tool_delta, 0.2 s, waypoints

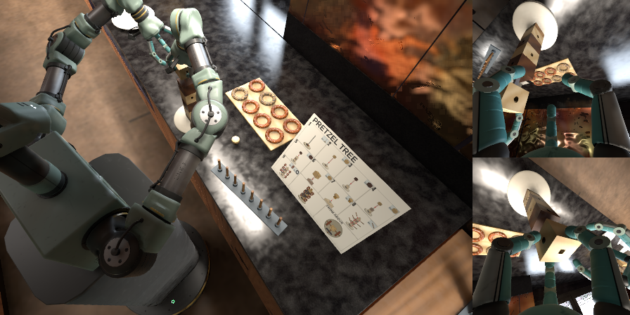R -181 659 752, -20 92 34, -46 -39 79, 52, tips 0 -28 147, 34 14 149, -33 16 150. L -253 681 864, 46 88 -8, -45 31 83, 75, tips 0 28 146, 48 -27 146, -47 -27 147. Base. Camera 1888, 1 87 50, 100 -1 0

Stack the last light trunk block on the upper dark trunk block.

R501496509500500500485t500500500i487498498m514498497 Lt500500500i500500501m500500500 B500500500
